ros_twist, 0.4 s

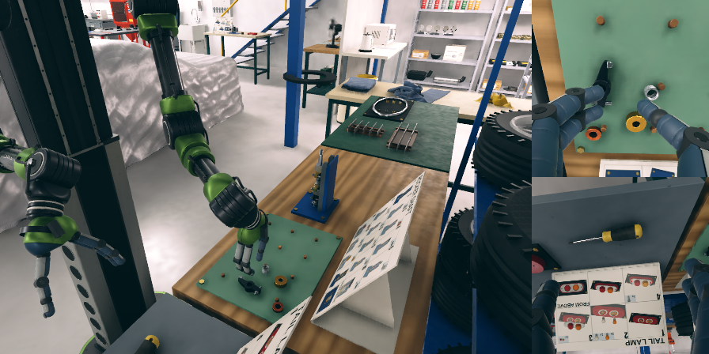R 335 -291 1079, 57 0 -82, 0 100 0, 126, tips 0 -75 146, 12 74 147, -12 74 147. L 526 28 960, 1 1 -100, 4 100 1, 35, tips 0 27 146, 12 -26 147, -12 -25 147. Base. Camera 875 -511 1581, -44 75 -49, 86 51 1

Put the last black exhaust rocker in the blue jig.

right_twist: {linear: {x: 0.000, y: -0.001, z: 0.000}, angular: {x: 0.00, y: 0.00, z: 0.00}}
right_gripper: {position: 0.126}
right_thumb: {thumb_x: 0.000, thumb_y: 0.000, thumb_z: 0.000}
right_index: {index_x: 0.000, index_y: 0.000, index_z: 0.000}
right_middle: {middle_x: 0.000, middle_y: 0.000, middle_z: 0.000}
left_twist: {linear: {x: 0.003, y: -0.029, z: -0.037}, angular: {x: 0.00, y: 0.01, z: 0.01}}
left_gripper: {position: 0.035}
left_thumb: {thumb_x: 0.000, thumb_y: 0.000, thumb_z: 0.000}
left_index: {index_x: 0.000, index_y: 0.000, index_z: 0.000}
left_middle: {middle_x: 0.000, middle_y: 0.000, middle_z: 0.000}
cmd_vel: {linear: {x: 0.000, y: 0.000}, angular: {z: 0.000}}
